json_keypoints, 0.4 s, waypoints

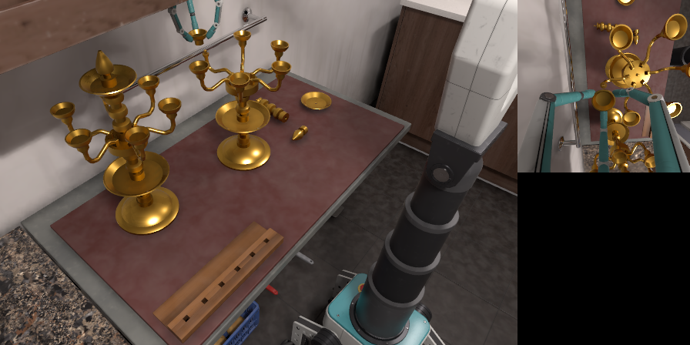R 630 156 362, -6 -2 -100, -89 44 5, 38, tips 0 -25 198, 21 13 198, -22 13 199. Base. Camera -116 705 791, 50 -51 -70, -71 -70 1
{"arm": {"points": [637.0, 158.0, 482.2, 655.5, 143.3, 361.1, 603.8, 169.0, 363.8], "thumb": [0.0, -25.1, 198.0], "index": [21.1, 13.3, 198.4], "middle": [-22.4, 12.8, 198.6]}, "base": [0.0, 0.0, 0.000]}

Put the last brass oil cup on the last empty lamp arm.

{"arm": {"points": [636.3, 151.1, 476.1, 648.1, 139.8, 355.3, 609.8, 158.8, 357.4], "thumb": [0.0, -10.1, 194.0], "index": [-1.7, 2.9, 190.4], "middle": [1.1, -0.9, 189.7]}, "base": [-0.1, 0.1, 0.000]}
